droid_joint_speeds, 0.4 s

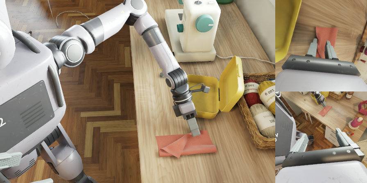R joints 71 33 -30 122 -76 89 -8, 335 -62 359, 4 78 -63, 99 4 10, 94. L joints 21 95 -53 106 -100 22 67, 416 485 26, 57 -11 -81, 58 -64 50, 29. Torso joints 337. Camera 686 -136 877, -47 53 -71, 75 66 0

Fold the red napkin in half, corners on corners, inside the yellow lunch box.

[0.00, 0.00, 0.00, 0.00, 0.00, 0.00, 0.00, 0.00, 0.01, 0.08, 0.00, 0.05, 0.08, -0.01, -0.04, 0.68, 0.000]
